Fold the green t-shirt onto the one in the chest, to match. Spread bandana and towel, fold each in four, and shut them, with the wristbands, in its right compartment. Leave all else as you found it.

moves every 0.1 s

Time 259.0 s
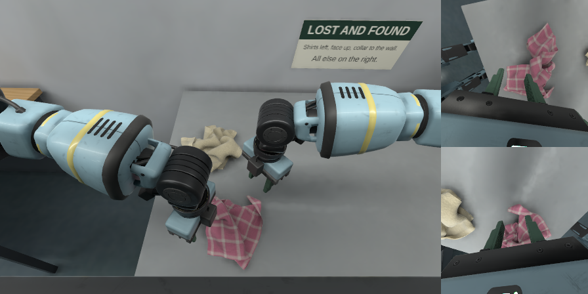C549 R527621323500600500560500420045e596545298 L487620292500600500541500591044e412547302 E500549

R493506501500491500500 L509508493500517500500
R494506501500491500500 L508508493500517501500e513500504
R494507501500492500500 L508507494500517500500
R494506501500492500500 L508506495500515500500
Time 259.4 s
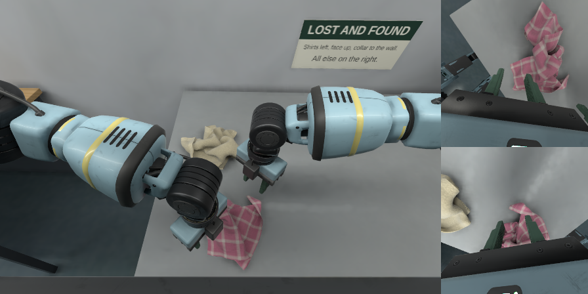C549 R524624323500600500571500430045e593547299 L491624288500600500566500575044e418548304 E500549

L505505496500509500500
R499501500
hold
hold
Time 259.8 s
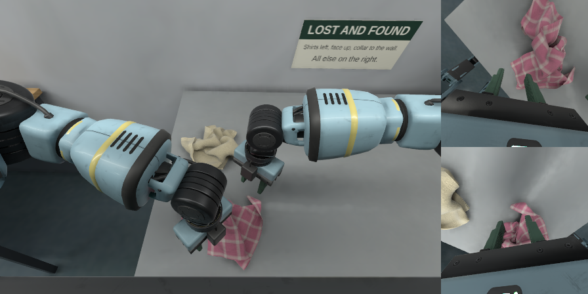C549 R523625323500600500574500433045e592548299 L492625287500600500572500569044e419549304 E500549

R501515501499507500500 L502513499
R502531502499514500500e495515501 L504527498500500499500
R502537503499517500500 L505534498
R501534504500516500500 L504532499501500499500
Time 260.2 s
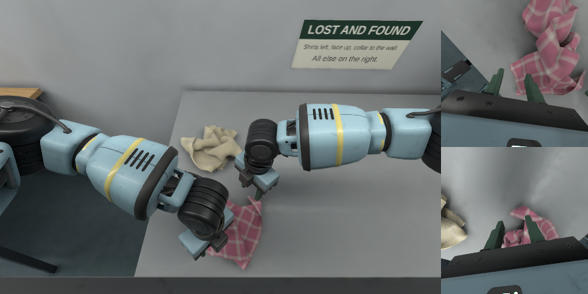C549 R524635324500600499562499421045e591553299 L494634286501600500572499569044e421555304 E500549

R501530501500510499500 L502528499
R500525500 L501524499
R500516501500500500500 L500516500
R500509500 L500508500
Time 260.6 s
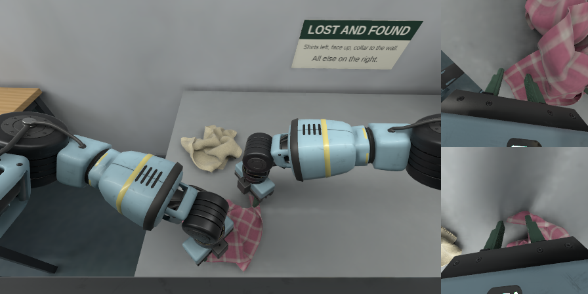C549 R524646324501600498554498416045e589560299 L494645286501600501572498569044e423562303 E500549

R500504500 L500505500
R500504499 L500505500
R500503500
L500501500
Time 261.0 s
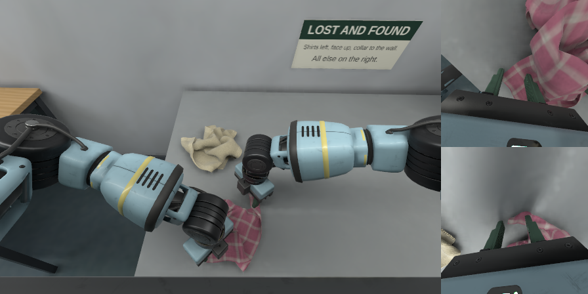C549 R524648324501600499555498416045e588561299 L494646286501600501572498569044e423563303 E500549

hold
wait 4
R501502499500500500494 L500501501500500500493
R501502498500500500488 L502501502500500500490
R502502497 L502501503500500500490
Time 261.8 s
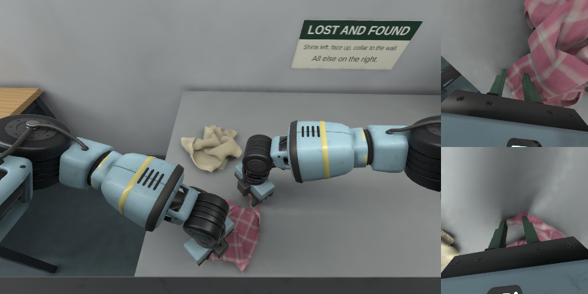C549 R524648324501600498555498416033e588561299 L495647287502600501572498569033e423563303 E500549

R503502497500500501492 L502501503499500500490
R503502497 L502501503499500500490
R502502497501500500494 L502501502500500501494
R502502497 L503501503
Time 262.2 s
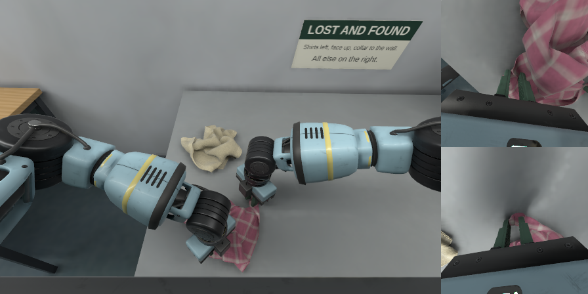C549 R525648323501600498554498416019e590561299 L496647288501600501572498569018e424563303 E500549

R502502497500500500493 L503501503500500500494
R503502497 L502501503e503497501
R503502497500500500496 L502501502500500500496
R503502497 L503501503
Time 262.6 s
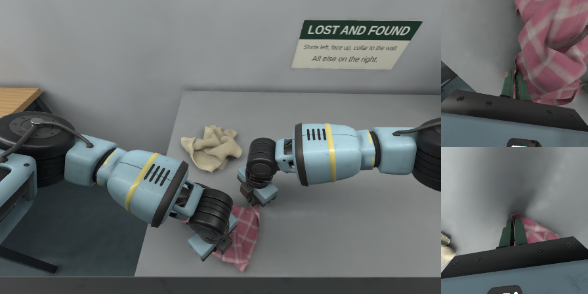C549 R526648321501600499555499416005e591561298 L497647289501600501572498569006e426562303 E500549

R503503497500500500495 L503501502500500500495
R503503496 L502502503
R503503496 L502502503
hold
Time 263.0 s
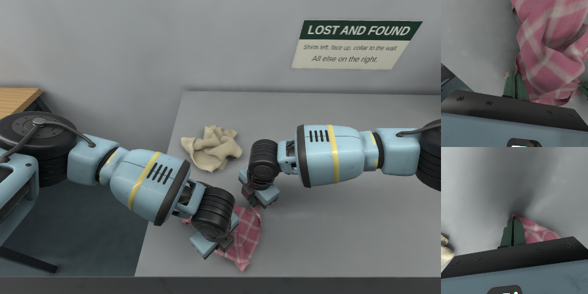C549 R527648320500600499554499416002e592561298 L498647290502600501572498569002e426562303 E500549

hold
hold
R503493498500501500500 L499491502499498500500
R505483496501503500500e509487499 L497482504499496501500
R505477496501504501500e510483498 L497477505499495501500
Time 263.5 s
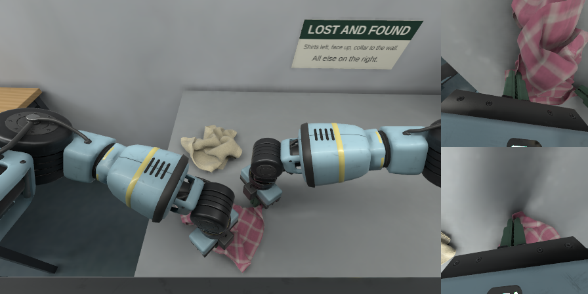C549 R527645319500600499553499415002e594558297 L497644290501600500571499571002e425560304 E500549

R506477495500504500500 L497477505499495501500
R514473493500505500500 L495473508499493500500
R522469490500507500500 L493469511500490500500
R526466488500508500500 L492466512500488500500
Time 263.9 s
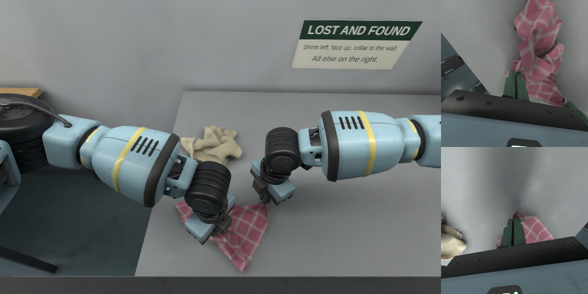C549 R533632316499600500545501411002e602551294 L495631294501600500562500579002e421553304 E500549

R524469488500507500500 L492469511500489500500
R514482493500504500500 L495481506500494500500
R505494498
hold
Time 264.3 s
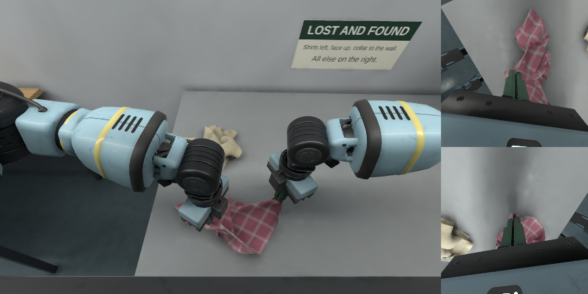C549 R540624313499600500539501408002e610547290 L493622297501600500554500584002e417548304 E500549

hold
hold
hold
L500501500500499500500
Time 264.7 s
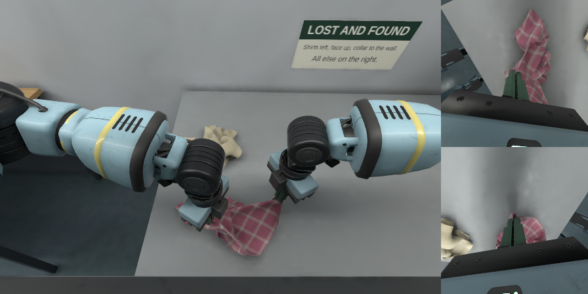C549 R540623313499600500539501408002e610547290 L493622297501600500554500584002e417548304 E500549

hold
hold
hold
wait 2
R503487499500504500500 L496487507501497500500
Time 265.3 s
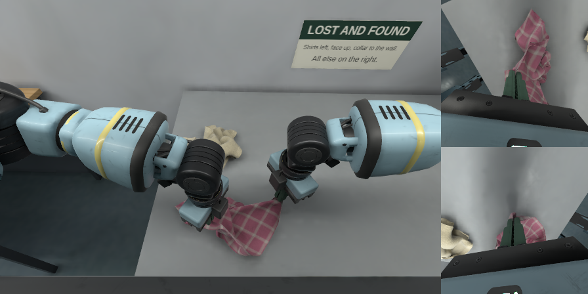C549 R540623313499600500539500408002e610547290 L493622297500600500553500585002e417549304 E500549

R506474497501507499500e508484495 L492473515501493500500
R507468497502508499500e509480494 L489467518501491500500e487476497
R507469496501508500500e508483493 L489469517502491500500
R507468497501507500500 L489468518502492501500
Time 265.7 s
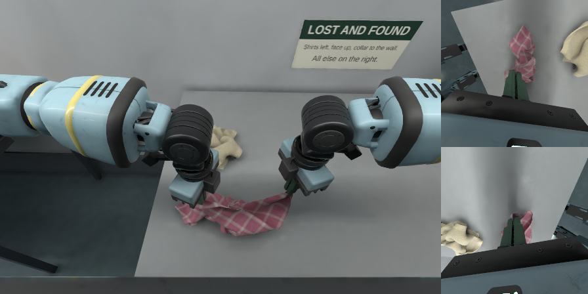C549 R543611312500600502529502404002e614539287 L489609304501600502543498590002e412540302 E500549

R507468498502507500500 L490468518502492501500
R507469497501508500500 L489469518502491500500
R507469498501508500500 L489468517502491499500
R503468502503507500500 L490467514503492499500
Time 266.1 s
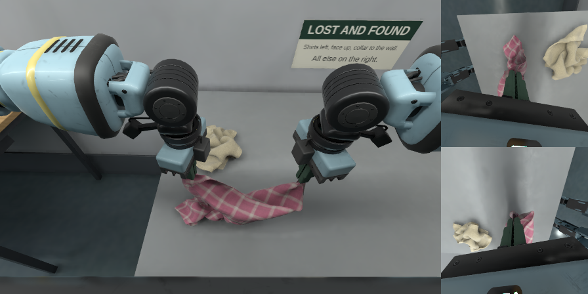C549 R546595311500600505516505401002e617533283 L484593313500600506529494595002e407532300 E500549

R500467506505507500500 L491467511504492499500
R499467508505507500500e498481497 L490467509505491499500
R498467509505507500500e498480497 L490466508505491499500
R499466509505507500500e497481497 L491465508505492499500
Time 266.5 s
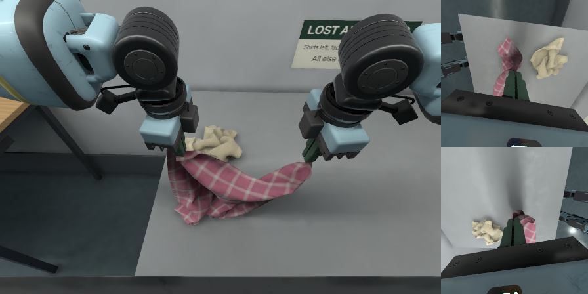C549 R545582314500599512507512401002e617525282 L480580316501599512518488598002e403525297 E500549

R499467509505507501500 L491467509505492499500
R499466509505507501500 L491466510505491499500e492480490
R499467509506506501500 L490466509506492499500
R500465510507504500500 L491465510508495500500
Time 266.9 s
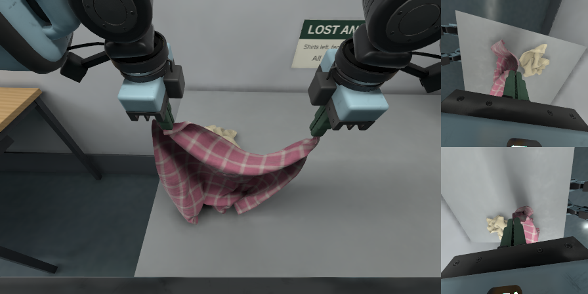C549 R545566318501598520497520402002e616518280 L476565320501598520506480598002e400516292 E500549

R500463511509501500500 L492463511509498500500
R501463511510500499500 L492462512509500500500
R501463512510500499500e498483493 L492462512510500500500
R501463512510500500500e498483492 L492463511510500500500e495484489
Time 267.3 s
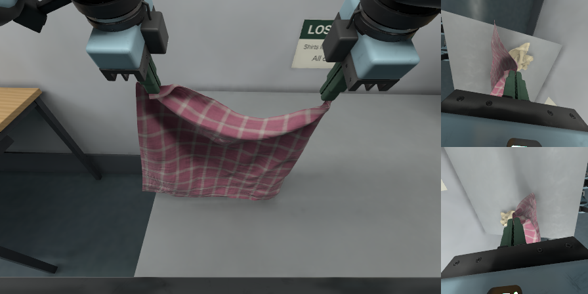C549 R545550322502594533496533406002e615512278 L472549325501594534504466594002e397510288 E500549

R501465510510500500500e498486493 L492465510510500499500e495485489
R501479506 L495478507
R500493503502500500500 L499494503502500500500
hold
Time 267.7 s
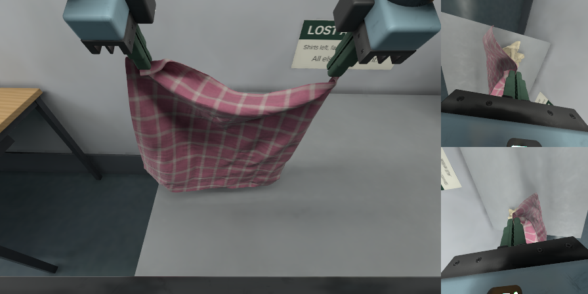C549 R546540326502591542496542409002e614508276 L470539328501591542504458591002e396506286 E500549

hold
L500499499
E500499
E500488
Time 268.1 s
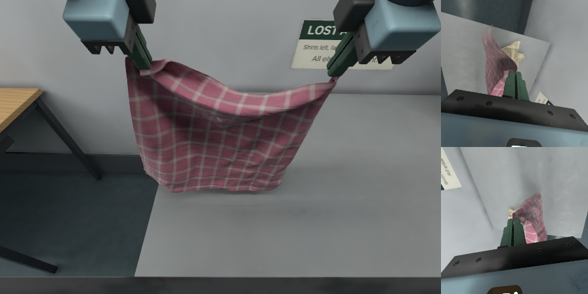C549 R545540326502591542496542409002e614508276 L470539328501591542504458591002e396506286 E500549

E500472
E500462
E500469
hold
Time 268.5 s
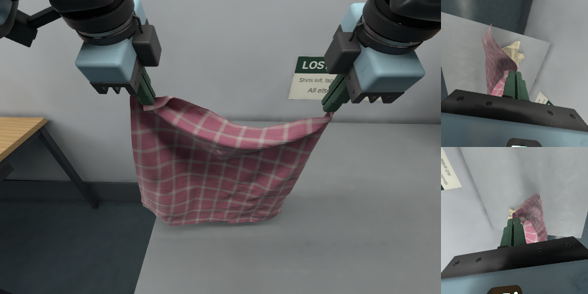C542 R545543324502591542496542409002e614511275 L470542327501591542504458591002e396509284 E500541

hold
hold
hold
hold
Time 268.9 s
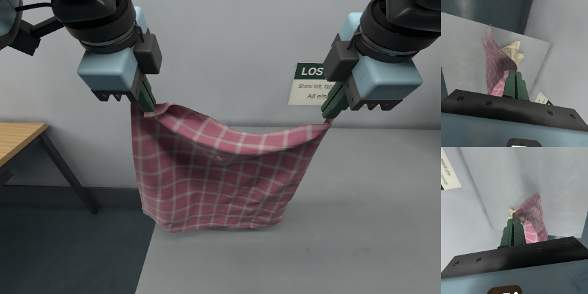C540 R545544324502591542496542409002e614511274 L470543327501591542504458591002e396510284 E500540

hold
hold
hold
hold
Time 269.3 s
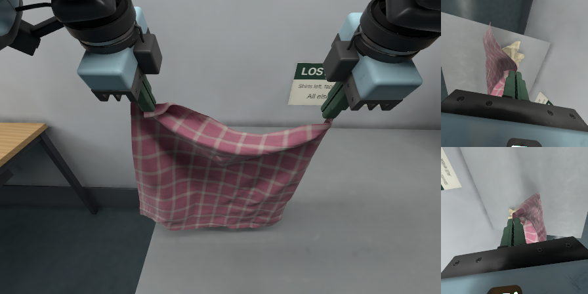C540 R545544324502591542496542409002e614511274 L470543327501591542504458591002e396510284 E500540

hold
hold
hold
hold
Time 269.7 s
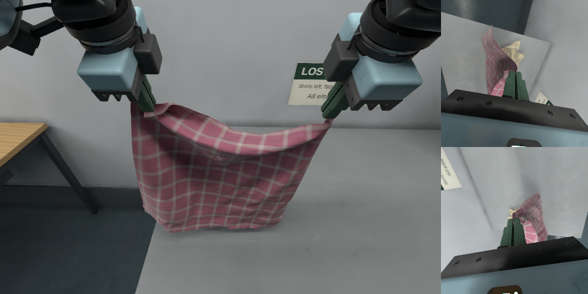C540 R545544324502591542496542409002e614511274 L470543327501591542504458591002e396510284 E500540

hold
hold
hold
hold
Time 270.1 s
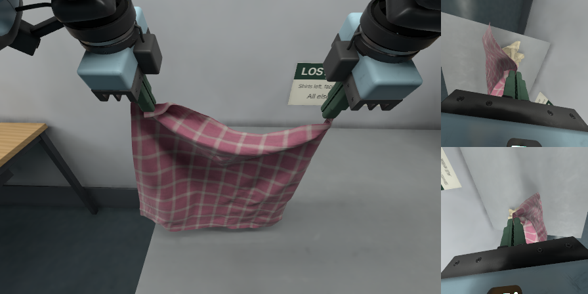C540 R545544324502591542496542409002e614511274 L470543327501591542504458591002e396510284 E500540

hold
hold
hold
hold
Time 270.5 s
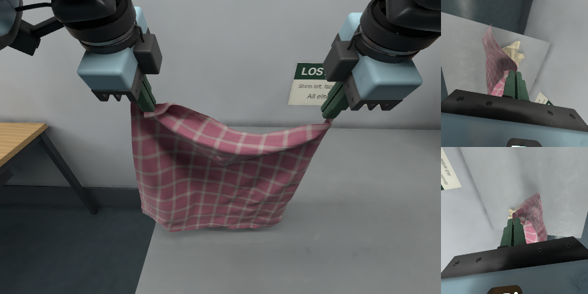C540 R545544324502591542496542409002e614511274 L470543327501591542504458591002e396510284 E500540

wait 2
L499500501
R501499502 L495502503
R501498504 L491505505
R501498506 L490506506
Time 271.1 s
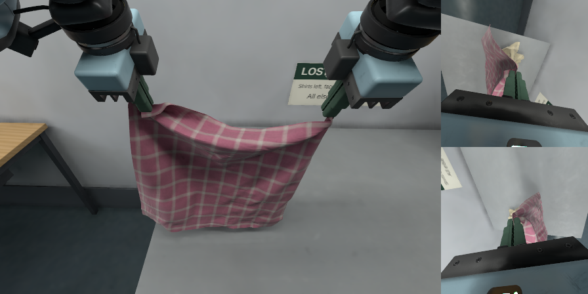C540 R546543325502591542496542409002e614511274 L468543328501591542504458591002e395511284 E500540

R501498506 L489505506
R501497505 L489504506
R501497505501500500500 L490505505
R501498505 L490505505
